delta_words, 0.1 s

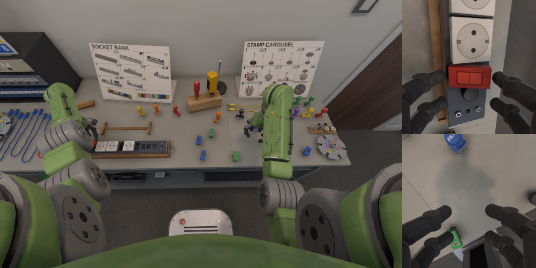R 250 666 371, 0 100 0, 87 0 -50, 39, tips 18 -28 146, 18 27 147, -18 27 147, -18 -28 147. L -538 724 353, 1 93 -36, 1 -36 -93, 54, tips 18 35 147, 18 -35 147, -18 -35 147, -18 35 147. Base. Camera 792, 0 87 49, 100 0 0

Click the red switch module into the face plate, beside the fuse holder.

R right 0 tipaway 0 close 1t500501500i500500500m500500500r500500500 L right 0 close 9t500496500i500506499m500506499r500494499 B500500500
